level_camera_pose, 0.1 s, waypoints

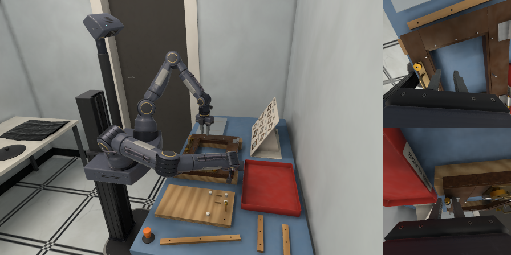R 185 819 1118, 17 70 69, -97 0 24, 24. L 46 755 1423, 0 100 0, 82 0 -57, 31. Base. Camera 907, -2 45 89, 100 5 0
R546705530517570569403500524024 L511689606500600500582500443031 B500500500

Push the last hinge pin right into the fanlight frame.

R546703528517571568403501524024 B500499500
